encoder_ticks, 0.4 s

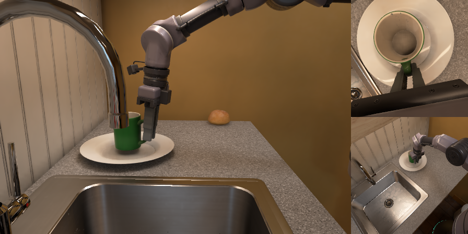R joints -37 78 40 -18 63 -9, 571 404 63, 12 7 -99, 49 -87 0, 14. Torso joints 308. Camera -25 857 306, 71 -66 -25, -68 -73 0
1626,2931,2509,1839,2770,1950,14,308

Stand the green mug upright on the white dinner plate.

1626,2947,2504,1845,2749,1957,0,308
